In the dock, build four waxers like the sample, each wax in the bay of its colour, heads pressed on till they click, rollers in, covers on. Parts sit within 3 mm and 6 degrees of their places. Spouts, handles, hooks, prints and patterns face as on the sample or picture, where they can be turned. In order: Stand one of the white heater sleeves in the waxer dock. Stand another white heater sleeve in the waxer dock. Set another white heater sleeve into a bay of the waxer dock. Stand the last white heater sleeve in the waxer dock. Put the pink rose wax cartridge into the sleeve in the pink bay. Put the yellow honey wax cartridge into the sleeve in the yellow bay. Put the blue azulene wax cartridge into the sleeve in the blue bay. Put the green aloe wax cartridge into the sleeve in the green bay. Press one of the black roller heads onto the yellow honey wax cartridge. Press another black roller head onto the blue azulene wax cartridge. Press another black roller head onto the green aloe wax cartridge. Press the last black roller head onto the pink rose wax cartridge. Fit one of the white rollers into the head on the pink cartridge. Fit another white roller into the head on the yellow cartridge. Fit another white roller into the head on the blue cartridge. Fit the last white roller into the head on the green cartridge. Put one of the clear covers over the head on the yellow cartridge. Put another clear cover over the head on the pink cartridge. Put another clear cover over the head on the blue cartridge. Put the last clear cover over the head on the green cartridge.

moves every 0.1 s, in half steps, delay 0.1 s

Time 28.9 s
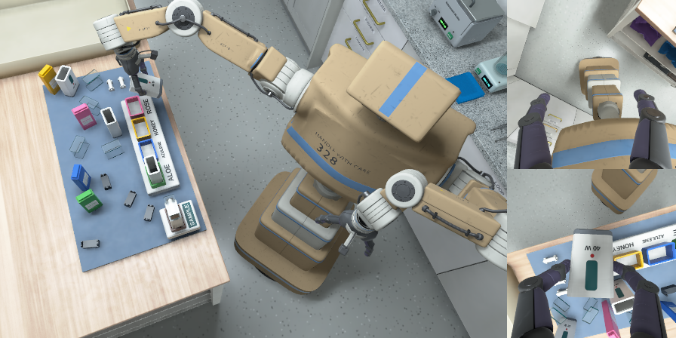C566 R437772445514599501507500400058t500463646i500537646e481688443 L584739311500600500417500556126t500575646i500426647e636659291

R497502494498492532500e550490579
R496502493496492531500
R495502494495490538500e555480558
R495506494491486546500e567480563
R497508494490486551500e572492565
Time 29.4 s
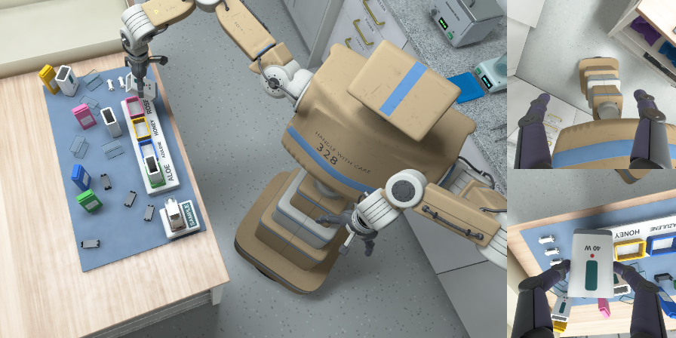C566 R434775443481598498516501401058t500463646i500537646e496684462 L584739311500600500417500556126t500575646i500426647e636659291

R495508494488486552500
R492510494486486552500
R492510494484484553500
R490510495484484553500
R490510495483486552500
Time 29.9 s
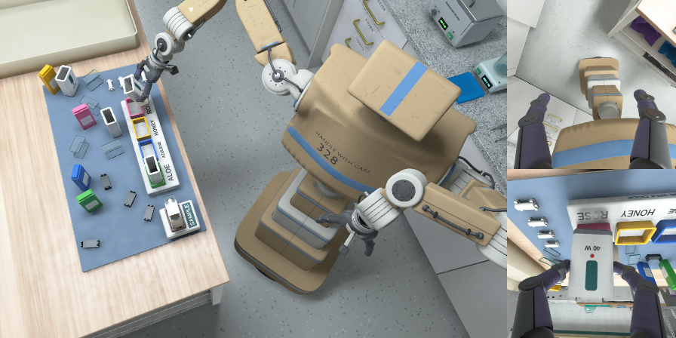C566 R430778441440578482528500404058t500463646i500537646e513690476 L584739311500600500417500556126t500575646i500426647e636659291

R492508497486488546500
R492506500487490539500
R496504501492492527500
R500504503
hold
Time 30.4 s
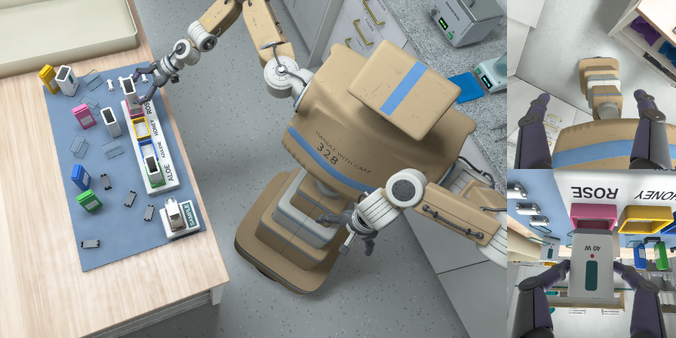C566 R428780440423556471536500407058t500463646i500537646e519702481 L584739311500600500417500556126t500575646i500426647e636659291

R503498500
hold
hold
R501496501499500501500
hold
R503502500500500500500
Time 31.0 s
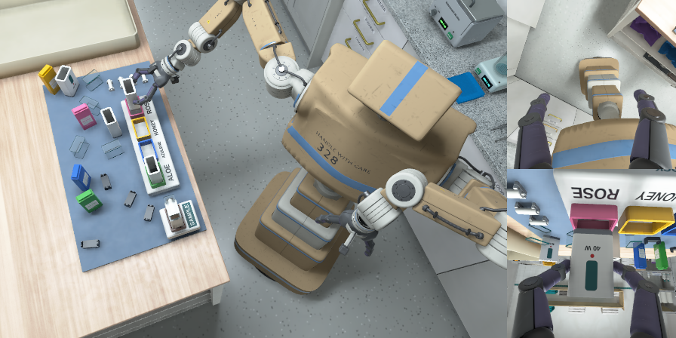C566 R428781440422555470536500407058t500463646i500537646e519703481 L584739311500600500417500556126t500575646i500426647e636659291

R501508499501500499500
R501514499
R501516499501500499500
R503520500
R503522500
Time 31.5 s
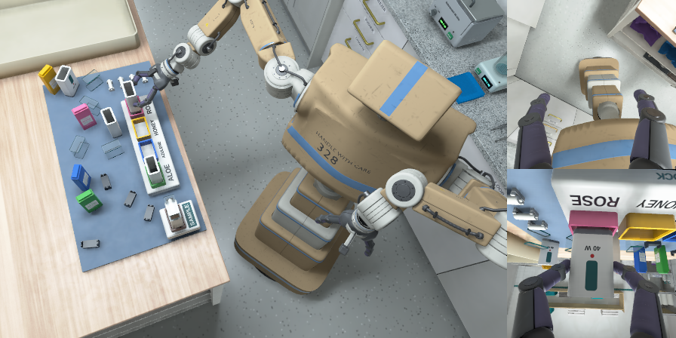C566 R427785440423557471536500407058t500463646i500537646e516705481 L584739311500600500417500556126t500575646i500426647e636659291

R503522500
R504520502
R504516502
R503508500
R503502500
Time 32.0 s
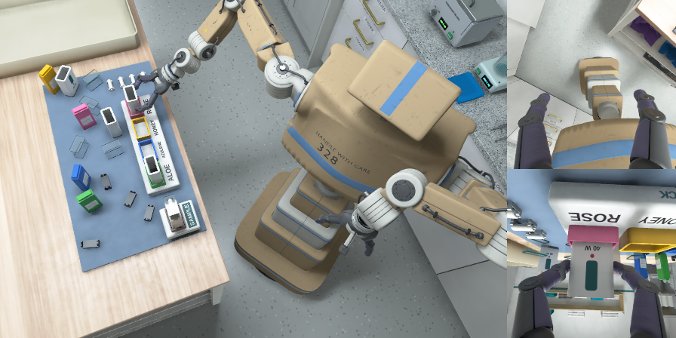C566 R427791440423557471536500407058t500463646i500537646e514709480 L584739311500600500417500556126t500575646i500426647e636659291

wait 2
Rt500518497i500474494
R503498500t500505499i500492499
Rt500499500i500501500
Rt500497500i500503500
Rt500495500i500505500
R504496502t500493500i500507500
Rt500495500i500505500
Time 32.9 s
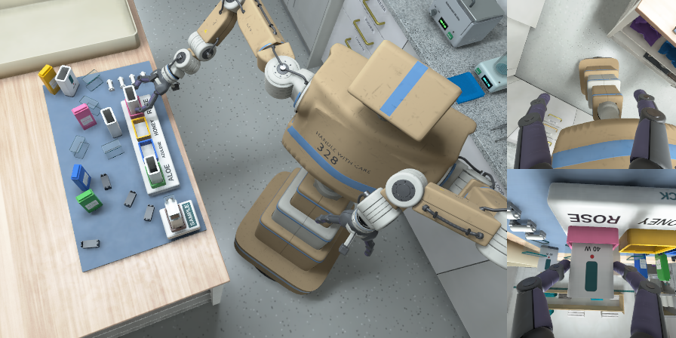C566 R427791440423557471536500407065t500459646i500541646e514709480 L584739311500600500417500556126t500575646i500426647e636659291

R503492500t500496500i500504500
R503482500
R503470500
R503452500
R503436500500502500500
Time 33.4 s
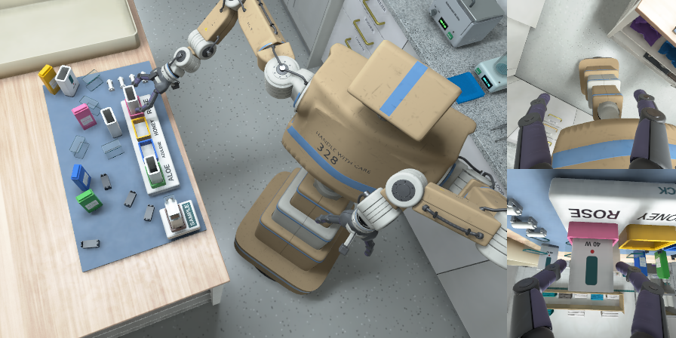C566 R428788440423557471536500407077t500453646i500546646e515707480 L584739311500600500417500556126t500575646i500426647e636659291

R504434502502508496500
R507444504503516489500
R514462515505530479500e499448487
R520476528507542472500e485446478
R526490533505546468500e470450471
